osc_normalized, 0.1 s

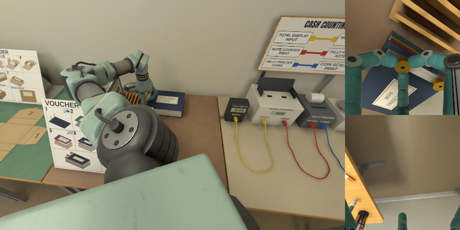R 245 -707 200, 0 0 -100, 90 44 0, 142, tips 0 -101 134, 88 51 134, -88 50 134. L 112 724 66, 0 -1 -100, -59 81 -1, 20, tips 0 18 131, 16 -7 131, -16 -8 132. Base. Head 72 47. Camera 46 76 643, 21 64 -74, 95 -32 0

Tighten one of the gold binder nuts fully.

[0.000, 0.000, 0.000, 0.000, 0.000, 0.000, -1.00, 0.000, 0.000, 0.000, 0.000, 0.000, 0.000, 0.000, 0.000, 0.000, 0.000, 0.000, 0.000, 0.000, 0.000, -0.055, 0.94, 0.000, 0.000, 0.000, 0.000, 0.000, 0.000, 0.000, 0.000, 0.000, 0.000, 0.000, 0.000, 0.000, 0.000]
